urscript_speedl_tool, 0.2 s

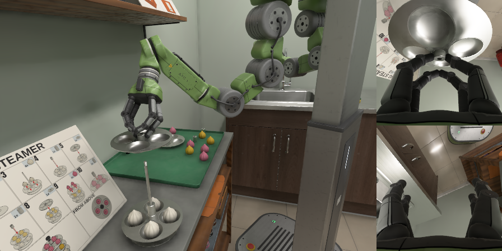R 437 278 1452, 0 100 0, -73 0 -69, 126, tips 18 -74 147, 18 74 147, -18 74 147, -18 -74 147. L -145 216 580, -16 80 -58, 97 0 -26, 17, tips 18 17 146, 18 -16 146, -18 -5 142, -18 6 142. Base. Camera 490, -2 33 94, 100 5 0

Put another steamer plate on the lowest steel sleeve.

speedl(in_tool([0.000, 0.000, 0.000, 0.00, 0.00, 0.00]), a=5) # right
rq_move(0) # right
set_thumb([0.000, 0.000, 0.000]) # right
set_index([0.000, 0.000, 0.000]) # right
set_middle([0.000, 0.000, 0.000]) # right
set_ring([0.000, 0.000, 0.000]) # right
speedl(in_tool([-0.160, 0.109, 0.115, -0.13, 0.03, -0.18]), a=5) # left
rq_move(250) # left
set_thumb([0.000, 0.000, 0.000]) # left
set_index([0.000, 0.000, 0.000]) # left
set_middle([0.000, 0.000, 0.000]) # left
set_ring([0.000, 0.000, 0.000]) # left
set_base([0.000, 0.000, 0.00])
